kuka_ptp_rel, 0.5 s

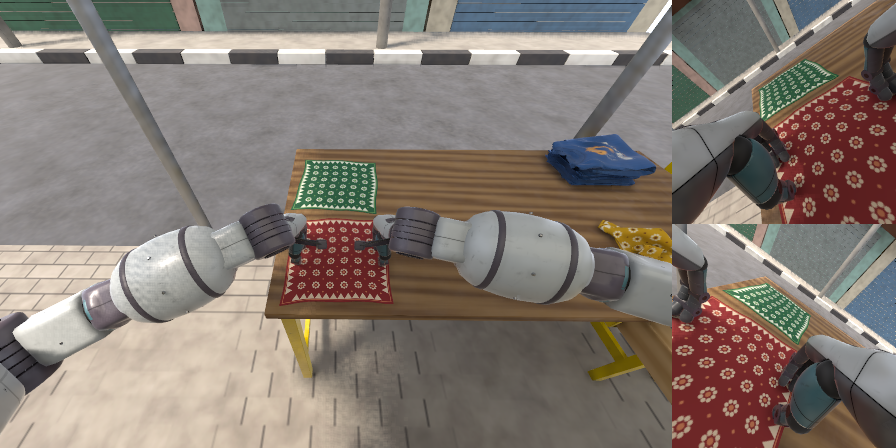R joints 80 49 -79 123 27 -78 76, 630 -123 823, 0 0 -100, 100 0 0, 32, tips 21 32 153, 29 84 154, 6 84 154. L joints 64 43 -59 122 22 -85 63, 634 104 824, 0 0 -100, -100 1 0, 32, tips 21 -32 153, 30 -84 154, 6 -84 155. Torso joints 459. Base. Head 0 48. Camera 206 0 1415, 67 0 -74, 0 -100 0

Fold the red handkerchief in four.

R: PTP_REL {A1 -0.54, A2 -0.17, A3 -0.16, A4 -0.49, A5 -0.60, A6 0.46, A7 0.06}
L: PTP_REL {A1 -0.45, A2 -0.13, A3 -0.19, A4 -0.60, A5 -0.52, A6 0.68, A7 -0.03}
